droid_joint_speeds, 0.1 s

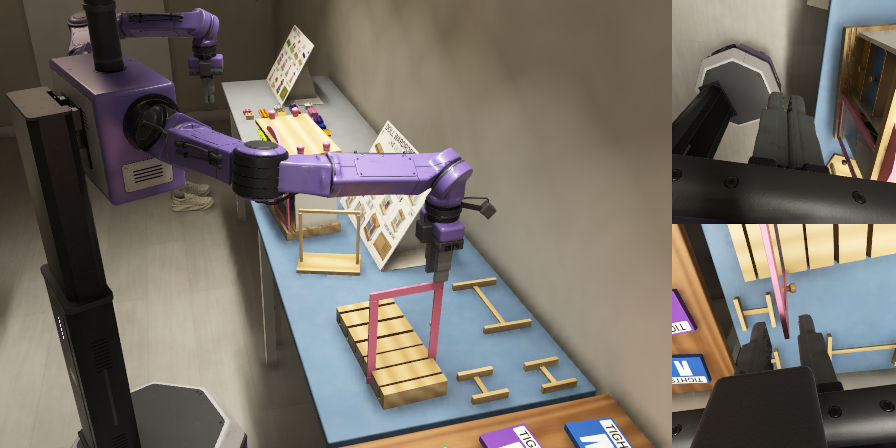R joints 144 85 27 68 -52 -101 -151, 418 -673 260, 0 0 -100, 30 95 0, 26. L joints 129 75 61 122 -40 -113 -38, 413 299 349, 0 -1 -100, 87 -50 0, 5. Torso joints 829. Base. Camera -371 -1426 962, 51 71 -49, 81 -58 1

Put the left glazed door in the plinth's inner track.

[-0.29, -0.10, -0.08, -0.05, -0.01, 0.47, -0.22, 0.72, -0.01, -0.01, 0.00, -0.01, 0.00, 0.01, -0.01, 0.92, 0.000, 0.000, 0.000, 0.00]
